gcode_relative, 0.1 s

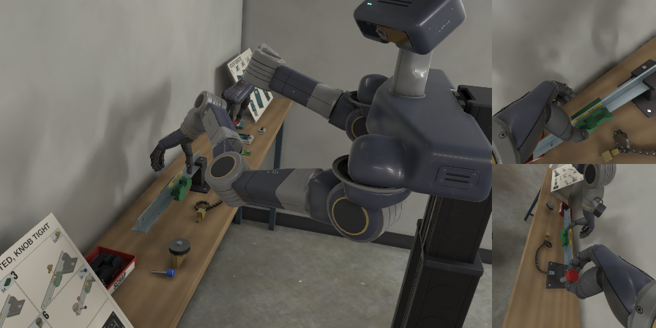R 498 -423 223, 17 0 -99, 41 91 7, 18, tips 15 29 124, 25 62 125, 6 64 125, -10 43 56, -22 41 51. L 605 -188 149, 0 1 -100, -100 2 0, 74, tips 15 -2 125, 21 -91 125, 4 -91 126, -12 -92 122, -27 -91 108. Base. Camera 133 860 721, 21 -87 -44, -96 -26 5

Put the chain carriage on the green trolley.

T1 G91 G1 X0.0 Y0.0 Z0.0 A0.0 B0.0 C0.0 S3.8
T2 G91 G1 X-0.3 Y0.4 Z0.1 A0.0 B0.0 C0.0 S74.2
